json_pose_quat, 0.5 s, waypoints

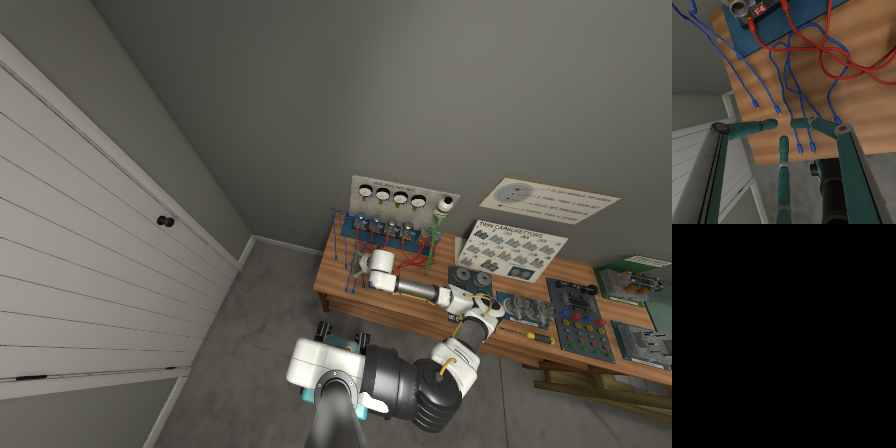R 433 6 147, 22 28 -93, -71 -61 -35, 22, tips 0 -18 199, 15 9 199, -15 9 200. Base. Camera 40 8 1183, 49 13 -86, 25 -97 0
{"arm": {"position": [0.433, 0.006, 0.147], "rotation": [0.176, -0.896, 0.407, -0.043], "gripper": 0.022, "thumb": [0.000, -0.018, 0.199], "index": [0.015, 0.009, 0.199], "middle": [-0.015, 0.009, 0.200]}, "base": [0.000, 0.000, 0.000]}

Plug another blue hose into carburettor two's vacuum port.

{"arm": {"position": [0.350, 0.032, 0.083], "rotation": [-0.044, -0.863, 0.498, 0.077], "gripper": 0.023, "thumb": [0.000, -0.017, 0.199], "middle": [-0.016, 0.010, 0.199]}}
